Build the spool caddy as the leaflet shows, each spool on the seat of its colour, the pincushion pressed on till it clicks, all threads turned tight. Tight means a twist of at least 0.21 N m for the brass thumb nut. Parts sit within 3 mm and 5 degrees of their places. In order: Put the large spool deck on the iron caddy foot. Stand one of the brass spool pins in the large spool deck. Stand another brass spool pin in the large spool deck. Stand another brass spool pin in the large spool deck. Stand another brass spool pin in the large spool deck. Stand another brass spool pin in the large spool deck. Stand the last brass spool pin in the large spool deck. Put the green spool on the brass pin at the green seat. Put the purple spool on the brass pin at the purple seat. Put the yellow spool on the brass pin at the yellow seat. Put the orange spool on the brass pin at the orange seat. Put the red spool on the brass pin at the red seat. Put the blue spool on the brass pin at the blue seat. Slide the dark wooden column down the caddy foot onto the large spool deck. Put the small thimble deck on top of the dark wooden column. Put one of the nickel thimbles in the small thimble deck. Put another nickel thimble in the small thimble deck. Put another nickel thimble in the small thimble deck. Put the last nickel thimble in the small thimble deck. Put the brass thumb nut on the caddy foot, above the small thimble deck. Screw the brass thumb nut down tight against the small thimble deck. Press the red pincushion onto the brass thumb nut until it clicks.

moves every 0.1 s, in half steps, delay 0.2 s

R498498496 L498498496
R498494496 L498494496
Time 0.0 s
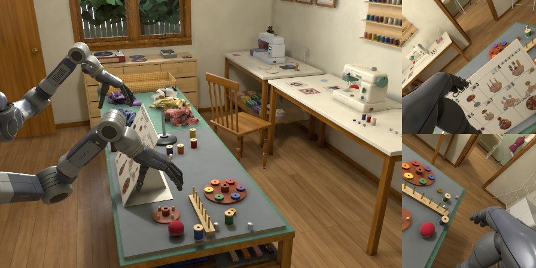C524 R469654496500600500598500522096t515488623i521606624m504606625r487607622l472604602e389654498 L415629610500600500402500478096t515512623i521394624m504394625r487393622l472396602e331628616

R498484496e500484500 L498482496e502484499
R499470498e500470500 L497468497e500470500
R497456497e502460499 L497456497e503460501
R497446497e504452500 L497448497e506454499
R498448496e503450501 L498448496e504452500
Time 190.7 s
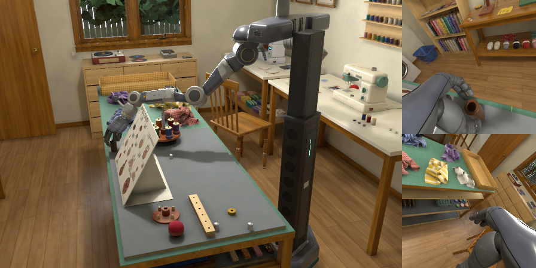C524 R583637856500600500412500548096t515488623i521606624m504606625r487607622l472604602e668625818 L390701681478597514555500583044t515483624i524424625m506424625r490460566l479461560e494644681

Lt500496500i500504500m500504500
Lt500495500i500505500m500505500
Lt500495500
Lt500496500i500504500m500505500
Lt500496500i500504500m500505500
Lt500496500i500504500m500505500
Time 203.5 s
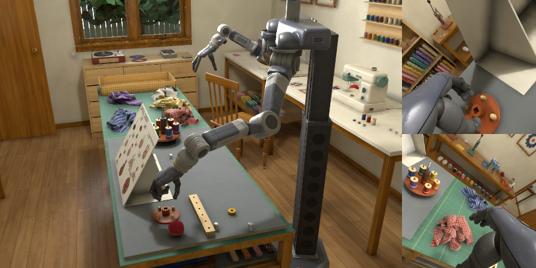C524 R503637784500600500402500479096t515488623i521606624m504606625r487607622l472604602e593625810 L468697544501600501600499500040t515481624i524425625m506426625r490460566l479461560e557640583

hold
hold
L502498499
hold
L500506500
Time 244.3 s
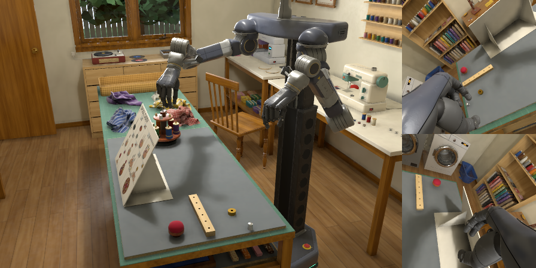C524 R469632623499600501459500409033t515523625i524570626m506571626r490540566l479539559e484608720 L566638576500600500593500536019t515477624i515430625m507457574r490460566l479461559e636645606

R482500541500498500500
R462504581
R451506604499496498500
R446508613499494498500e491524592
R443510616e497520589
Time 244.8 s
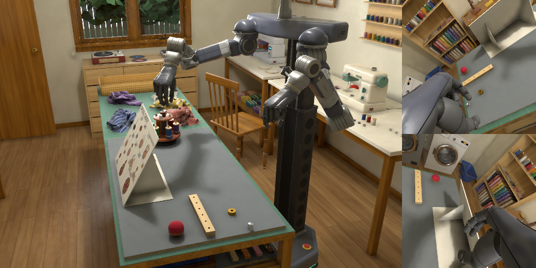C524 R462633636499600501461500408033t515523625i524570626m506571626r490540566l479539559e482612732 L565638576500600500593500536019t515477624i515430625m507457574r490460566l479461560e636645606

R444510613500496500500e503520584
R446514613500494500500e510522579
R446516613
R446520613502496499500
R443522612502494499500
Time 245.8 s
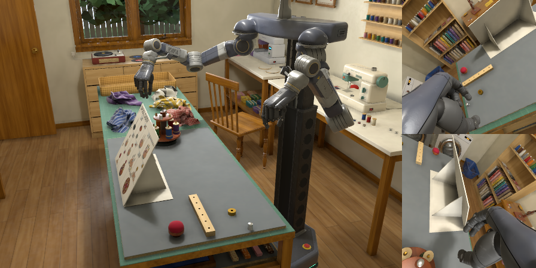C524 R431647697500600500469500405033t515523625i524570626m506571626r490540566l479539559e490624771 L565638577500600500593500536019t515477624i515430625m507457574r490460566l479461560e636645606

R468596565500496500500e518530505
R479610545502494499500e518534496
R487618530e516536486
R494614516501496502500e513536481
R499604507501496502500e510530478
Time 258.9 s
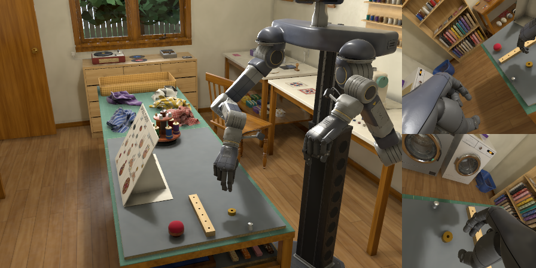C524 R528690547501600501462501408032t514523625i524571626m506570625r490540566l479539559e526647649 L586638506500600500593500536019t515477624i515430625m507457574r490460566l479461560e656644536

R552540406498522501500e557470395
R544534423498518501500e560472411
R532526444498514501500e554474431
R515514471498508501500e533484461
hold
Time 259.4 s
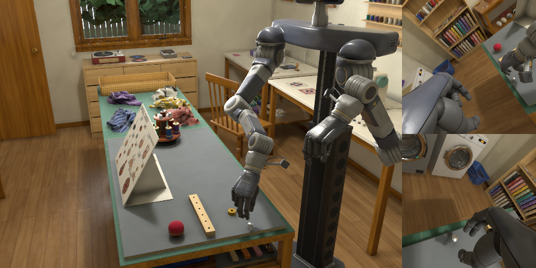C524 R542700524500600501446501416032t514523625i524571626m506570625r490540566l479539559e540640624 L586638505500600500593500536019t515477624i515430625m507457574r490460566l479461560e656644535

R497498503
hold
hold
hold
hold
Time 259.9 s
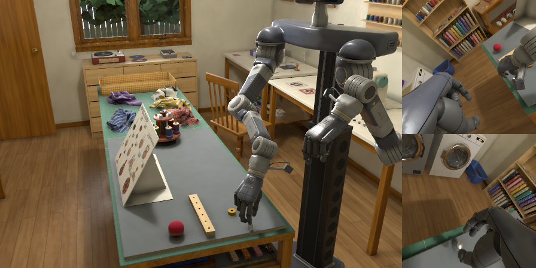C524 R542701523500600500445500417032t514523625i524571626m506570625r490540566l479539559e541639623 L586638506500600500593500536019t515477624i515430625m507457574r490460566l479461560e656644535

R498500505
hold
hold
hold
hold
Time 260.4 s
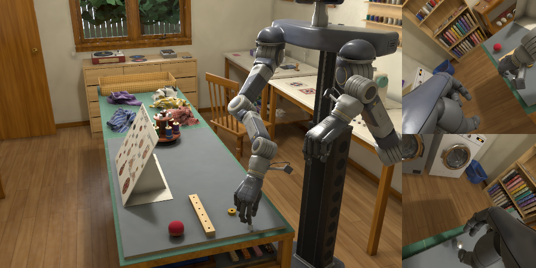C524 R542701523500600500445500417032t514523625i524571626m506570625r490540566l479539559e541639623 L586638506500600500593500536019t515477624i515430625m507457574r490460566l479461560e656644535

R501514502
R501530502
R502536504
R500532504
R499518503
hold
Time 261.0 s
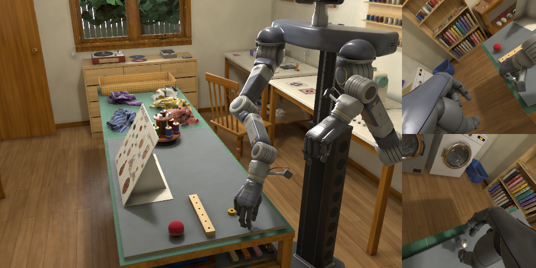C524 R542708523500600500445500417032t514523625i524571626m506570625r490540566l479539559e544641622 L586638506500600500593500536019t515477624i515430625m507457574r490460566l479461560e656644535

hold
R500498504
hold
hold
R502498504
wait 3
Rt501506500i500494500m500495500
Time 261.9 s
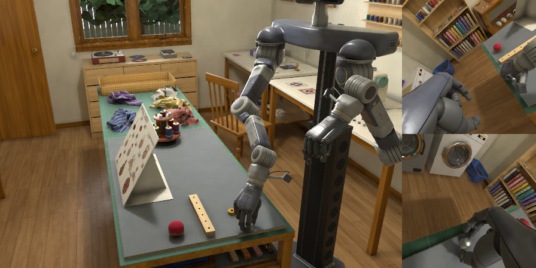C524 R542709523500600500445500417032t514523625i524571626m506570625r490540566l479539559e544641622 L586638506500600500593500536019t515477624i515430625m507457574r490460566l479461560e656644535

hold
Ri500494500m500495500
Rt500505500i500494500m500495500
Rt500504500i500494500m500495500
Rt500504500i500494500m500495500
Rt500505500i500494500m500494500
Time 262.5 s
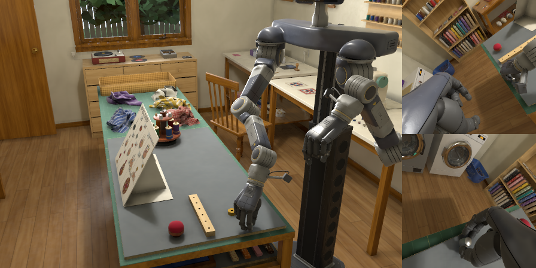C524 R542709523500600500445500417016t515531625i524561626m506563626r490540566l479539559e544641622 L586638506500600500593500536019t515477624i515430625m507457574r490460566l479461560e656644535

Rt500505500i500494500m500494500
Rt500501499i500496499m500499499
Rt500506498i499497498m500498498r500500499
Rt500509497i499497498m500497498r500500497l500500497
Rt501509498i499498499
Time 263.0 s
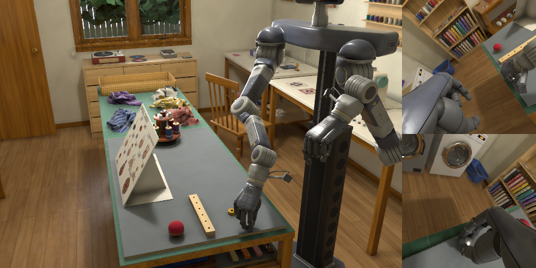C524 R542709523500600500445500417011t515532625i524556626m506559625r490540566l479539559e544641622 L586638506500600500593500536019t515477624i515430625m507457574r490460566l479461560e656644535

R490484507500502500500t501506498m500497499r500500497
R470462511r500500497l500500498
R447450529500502500500l500501498
R425452558500504500500r500501498e439510559
R416458585500506500500e435520580
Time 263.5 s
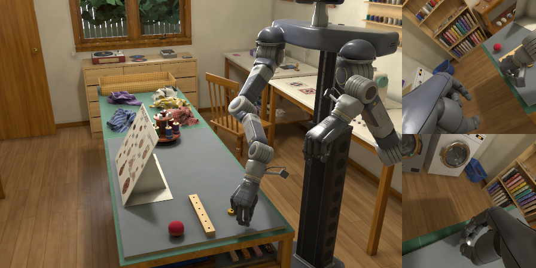C524 R535703526500600500444500417010t515533624i524557626m506560626r490540561l479540555e539641626 L586638505500600500593500536019t515477624i515430625m507457574r490460566l479461560e656644535

R420464598500506500500t501506499m500496498r500501499l500500499e449526591
R424468603500506500500t501507498r500501498e462526594
R429470605502506499500i499496499l500500498
R432470606502506499500t501508498r499501498l500501498
R432472606
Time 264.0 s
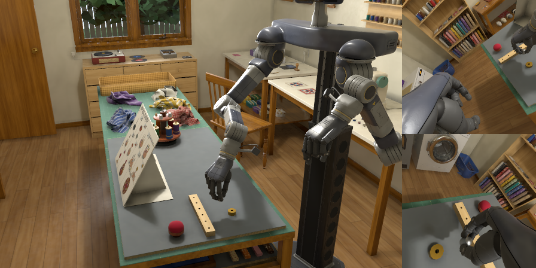C524 R513693551500600500439500421010t516534624i524557626m507559625r490542559l478540554e526648652 L586638506500600500593500536019t515477624i515430625m507457574r490460566l479461560e656644536

R432474610502504499500e496516588
R432476612502506499500e500510586
R434476611502506499500e508510580
R437476612503506501500e513508576
R439478611500506500500e517506571
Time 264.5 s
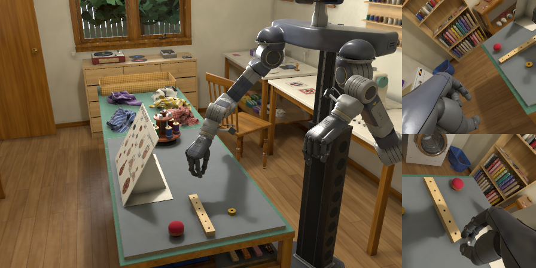C524 R495685581500600500435500424009t516534624i524557626m507560625r490542558l478541552e527653676 L586638506500600500593500536019t515477624i515430625m507457574r490460566l479461560e656644536

R439478611500506500500e517502567
R438478614502506499500
R440478613502506499500
R440478613500506500500
R442478614500506500500e512486551
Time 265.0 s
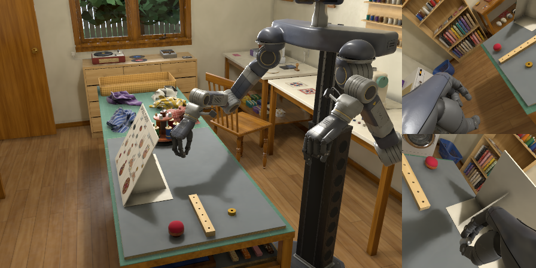C524 R478679611500600500431500428009t516534624i524557626m507560625r490542558l478541552e533654694 L586638506500600500593500536019t515477624i515430625m507457574r490460566l479461559e656645535

R443478616502506499500e507482549
R443480616502506499500e505482544
R445480615500506500500e505480540
R448480616500506500500e502478539
R448482618500506500500e499476536
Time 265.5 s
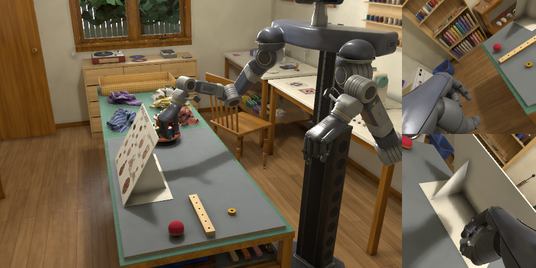C524 R462674643500600500427500432009t516534624i524557626m507560625r490542558l478541552e536650707 L586638506500600500593500536019t515477624i515430625m507457574r490460566l479461560e656644535

R448482618500506500500e495474533
R450482617503506501500e494470529
R453484618503506501500e491468528
R458484620500506500500e490468526
R461486621500506500500e487466526
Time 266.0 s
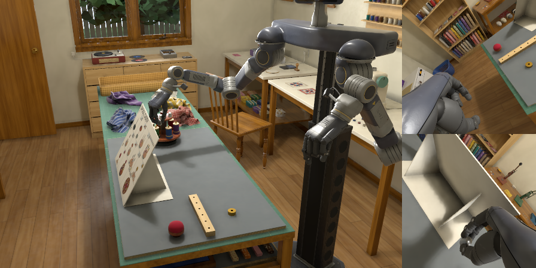C524 R447669676500600501423500436009t516534624i524557626m507560625r490542558l478541552e535643716 L586638506500600500593500536019t515477624i515430625m507457574r490460566l479461559e656644535

R467490621501506502500e488464523
R477492618501506502500
R492496598
R508504567500504500500
R513506538
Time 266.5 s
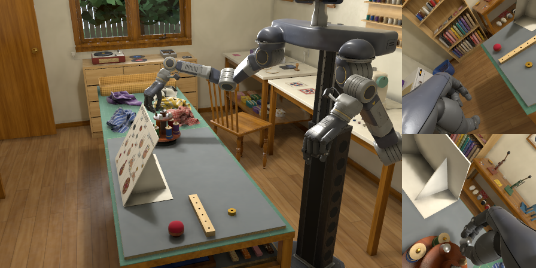C524 R439667707500600500420500440009t516534624i524557626m507560625r490542558l478541552e533634722 L585638506500600500593500536019t515477624i515430625m507457574r490460566l479461560e656644536

R508502514
hold
hold
hold
hold
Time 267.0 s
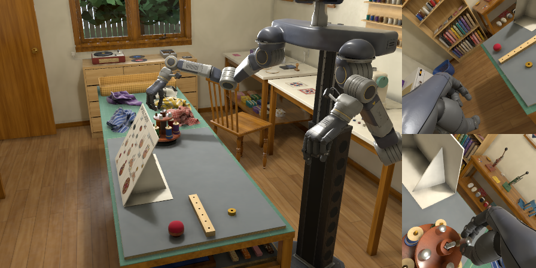C524 R441668712500600500419500441009t516534624i524557626m507560625r490542558l478541552e534635723 L585638506500600500593500536019t515477624i515430625m507457574r490460566l479461560e656644536

R505498498
hold
hold
hold
R502506499
R500512500
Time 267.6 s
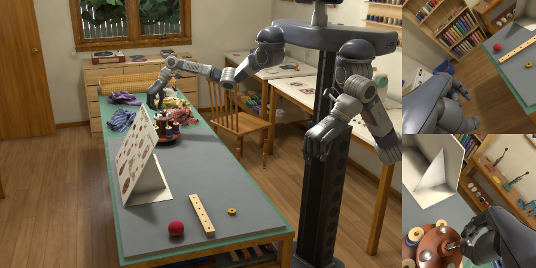C524 R441668712500600501419500441009t516534624i524557626m507560625r490542558l478541552e535635723 L586638506500600500593500536019t515477624i515430625m507457574r490460566l479461559e656644536

R500516500
R502514499
R502512499
R502512499
R502514499
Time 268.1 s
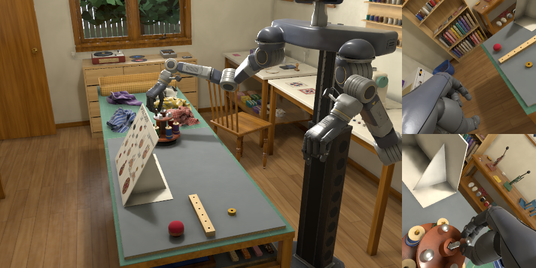C524 R441672711500600501419500441009t516534624i524557626m507560625r490542558l478541552e535636722 L585638506500600500593500536019t515477624i515430625m507457574r490460566l479461560e656644536

R503514501
hold
hold
hold
R502498499498498501500t501504499i499498499m500498499
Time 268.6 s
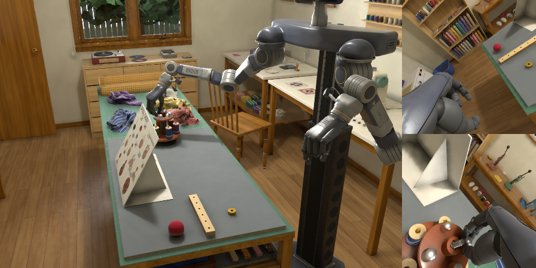C524 R441675711500600500419500441009t516534624i524557626m507560625r490542558l478541552e535637722 L586638506500600500593500536019t515477624i515430625m507457574r490460566l479461560e656644536

Rt500499500i500499500m500499500
R503498501500500500500t500498500i500502500m500502500
Rt500497500i500503500m500503500
Rt500497500i500505500m500504500
R502494499t500493500i500511500m500508500r500500502l500500502
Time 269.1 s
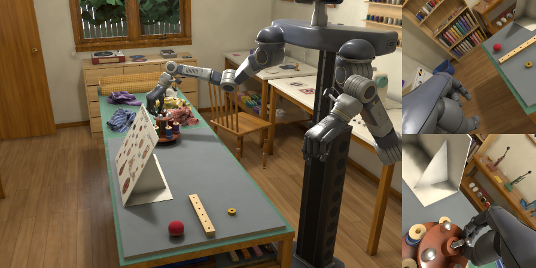C524 R441675711500600500420500440014t515531624i524558626m507561625r490542558l478541552e535637722 L585638506500600500593500536019t515477624i515430625m507457574r490460566l479461559e656644536

R502478499t500493500i500511500m500508500l501499504
R503466501r501497504l500499503
R504474500r501498504l501498504
Rr500500503
Rr500501503l501499503
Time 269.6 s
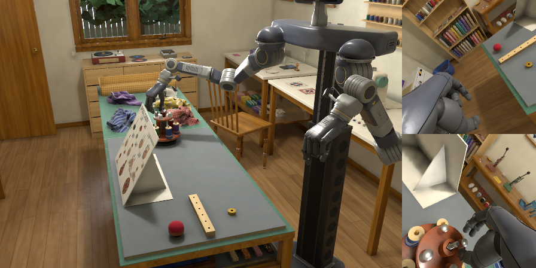C524 R441670711500600500420500440031t515524624i524570626m507570625r490540562l478540556e535636723 L586638506500600500593500536019t515477624i515430625m507457574r490460566l479461560e656644536

Rr500500502
R504496500t500496500i500503500m500504500r500500502l500500502
R515486500t500494500i500506500m500506500l500500501e511500510
R531478497500498500500r500500501e520504515
R543476487500496500500e527512512
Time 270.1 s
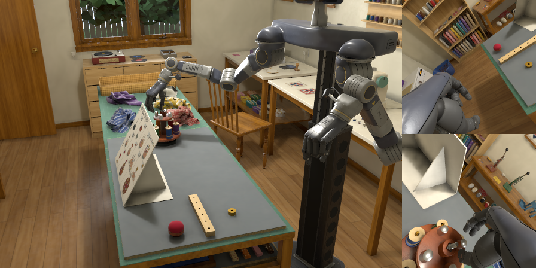C524 R442669711500600500420500440038t515521624i524573626m507573625r490541565l479539560e536636723 L585638506500600500593500536019t515477624i515430625m507457574r490460566l479461560e656644535

R547480474500496500500
R556488455500494500500
R567494434500492500500
R575500413499492498500e544542485
R578506401499490498500e541542479
